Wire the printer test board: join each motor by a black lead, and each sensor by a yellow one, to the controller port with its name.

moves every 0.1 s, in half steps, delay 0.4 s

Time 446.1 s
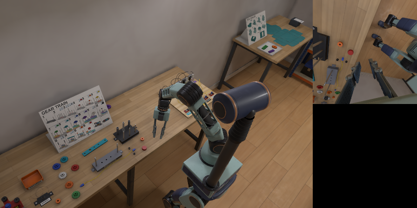C545 R521810486493594466597499477032e546684450

R394510417484532509500
R395510422484534509500e480516478
R395510422485534510500e480518472
R393510422487534512500e482518471
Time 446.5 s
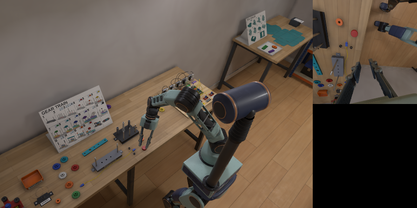C545 R499811468484591461592500460032e543686442

R395512425487534512500e482520473
R391514426488536513500e479524470
R389518430489536512500e476528467
R389518433491536514500e477532465
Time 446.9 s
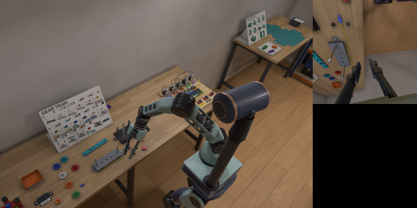C545 R476814451468585457579499439032e539689436

R396522437491536514500e474538462
R407528444494532514500e474542462
R422536457497524511500e471548464
R441542472497518508500
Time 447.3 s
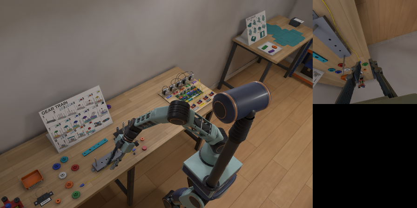C545 R449818433448577462559499419032e532697428

R463544485
R480542496500504503500
R490530504
R494518502
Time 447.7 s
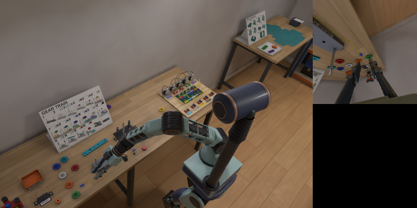C545 R434824424438572469544499410032e528704422

R499510501
hold
hold
hold
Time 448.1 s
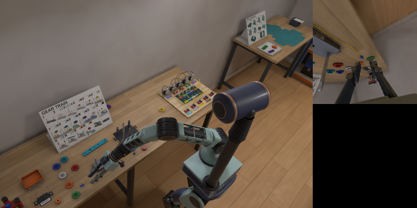C545 R430832422436571470542499409032e523712420

hold
R490504498500504500500
R479512497500510500500
R465524497500516500500
R455532497503520500500
R455534495503516500500
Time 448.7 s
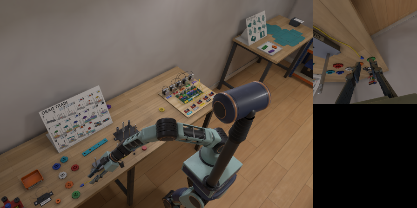C545 R429832423436571470541500409032e522713419

R466532492500512500500
R476528494
R486524494
R493514495
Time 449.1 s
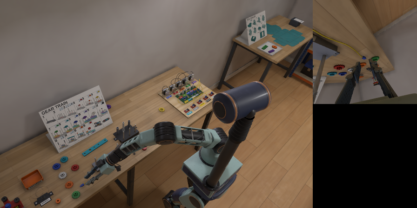C545 R422837422433571478532500405032e520718417

R497508497
Re501508489
hold
hold
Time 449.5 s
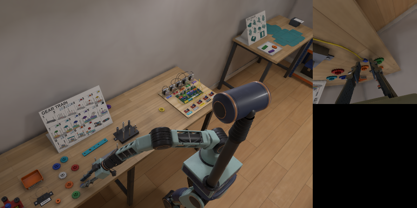C545 R417843421432571481527500404032e518725416

hold
R500504500500500500468
hold
hold
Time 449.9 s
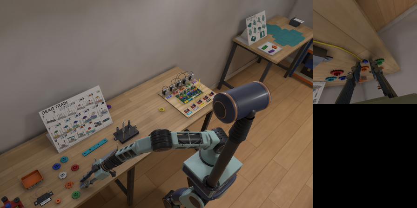C545 R416844420432571481527500404032e518727414

hold
R500502500
hold
hold
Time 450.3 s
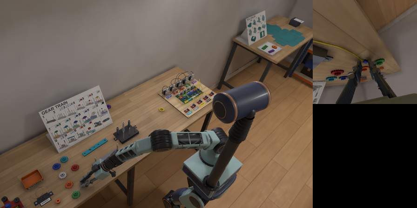C545 R416844420431570481527501404018e518727414

hold
Re498494515
R500500500e494486535
Re491484551
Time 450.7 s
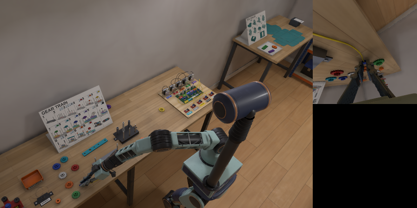C545 R416844420432570481527500404011e517727414

R499498501e491486553
Re494488551
R497498500e495492545
Re497496527
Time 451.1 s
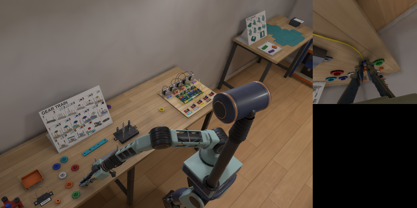C545 R416844420432571481527501404011e517726417

hold
R500498500
hold
hold
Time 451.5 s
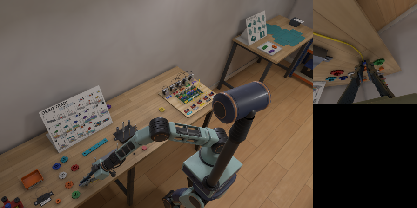C545 R416844420432571481527500404011e516723428

R500498500
R503494500
R504488502
R504482502
R507474505
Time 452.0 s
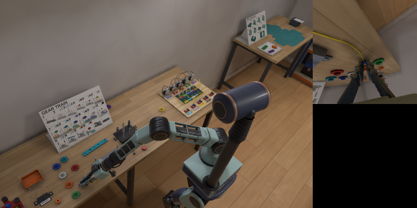C545 R416844420432571481527500404011e516723429

R511464506
R518456511501498499500
R522450515502496496500
R527442521502494493500
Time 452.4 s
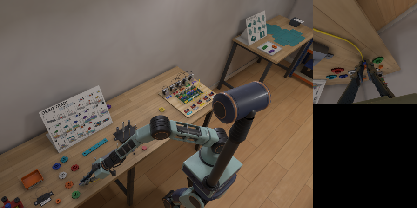C545 R417841421432571481527500404011e517719429

R532436527502492490500e536438591
R534442526502492490500e535450600
R528452523503494492500e532466600
R524460521502494493500
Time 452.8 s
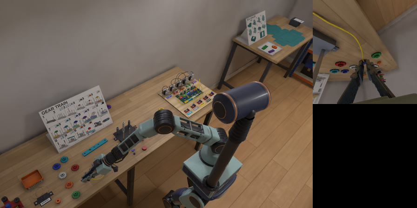C545 R420833423433572481528501404011e521712433

R521456524503494495500e533504642
R526448533503494495500
R536446532502492490500
R539440535503490489500
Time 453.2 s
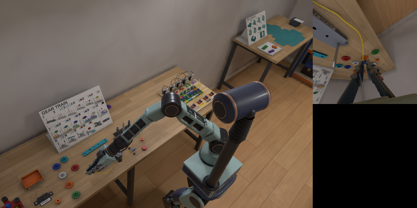C545 R428821428439576480532500405011e528701451

R550434544505488485500
R562422552508484482500
R567414558510482481500
R569412559510484478500
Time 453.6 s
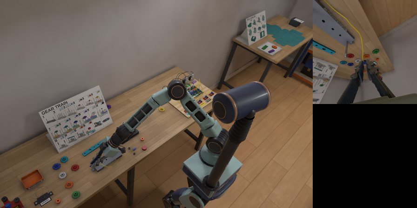C545 R434810434444580479536501407011e537702478

R565412558510484478500
R562412555511482479500
R559408554512482481500
R556406554512480481500
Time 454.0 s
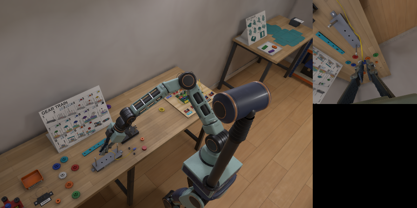C545 R446794445456587479546502411011e552701494

R555406556512480481500
R553408557512480481500
R555410558514480482500
R555414561515478484500
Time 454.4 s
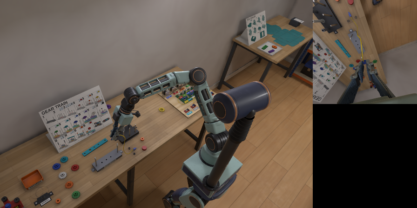C545 R460774457471594482557501418011e563696498

R554420567515478484500
R555426571516478485500
R554436573516478485500
R554444573515478487500e517478480
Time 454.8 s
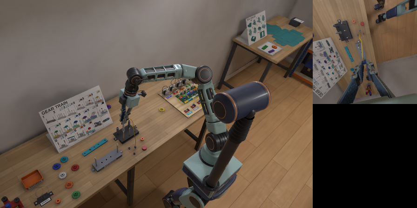C545 R472753470485598488568501427011e568692496

R550456568515480490500
R547464565513482491500
R539472556510484494500
R534480550509486495500
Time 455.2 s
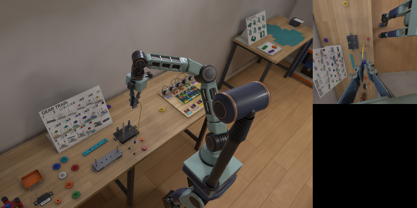C545 R486735487498600498581501441011e573687493

R529486541509490495500
R524490533507492496500
R514494522506494498500
R508496515
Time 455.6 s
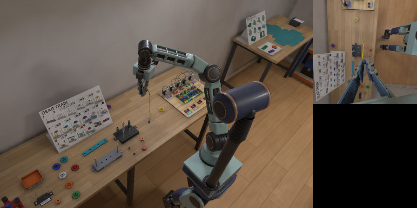C545 R495728499503600506587501451011e577685492

R504498507
hold
hold
hold
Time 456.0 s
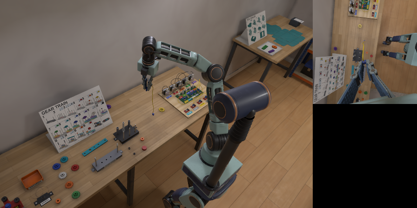C545 R501725506505599511590501457011e581684492

hold
hold
hold
hold
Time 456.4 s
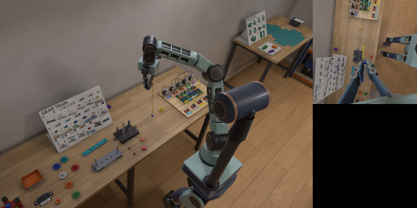C545 R501725507505599511590501457011e581684492

hold
hold
hold
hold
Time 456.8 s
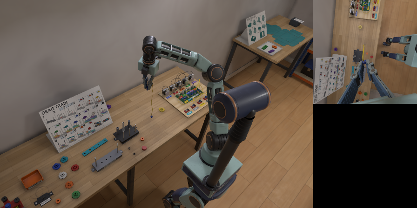C545 R501725507505599511590501457011e581684492

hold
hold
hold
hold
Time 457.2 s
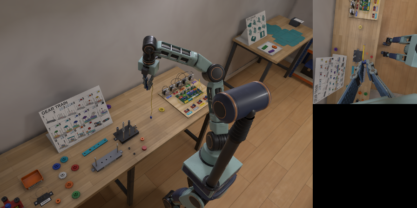C545 R501725507505599511590501457011e581684492

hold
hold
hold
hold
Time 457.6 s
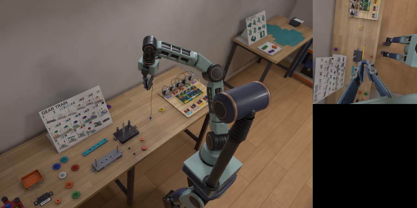C545 R501725507505599511590501457011e581684492

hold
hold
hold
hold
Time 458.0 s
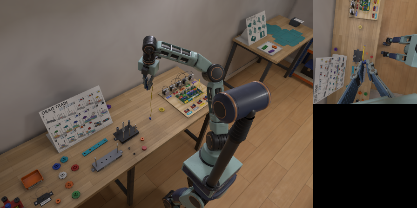C545 R501725507505599511590501457011e581684492

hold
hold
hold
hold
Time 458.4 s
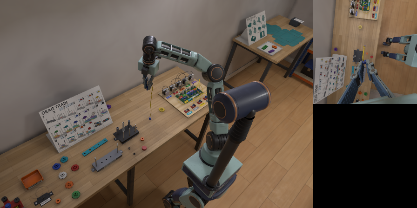C545 R501725507505599511590501457011e581684492

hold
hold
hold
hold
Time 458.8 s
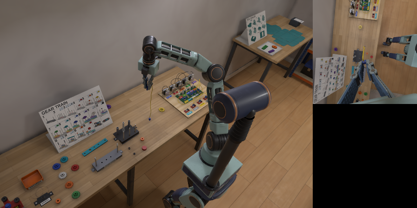C545 R501725507505599511590501457011e581684492

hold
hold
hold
R503500500499500501500
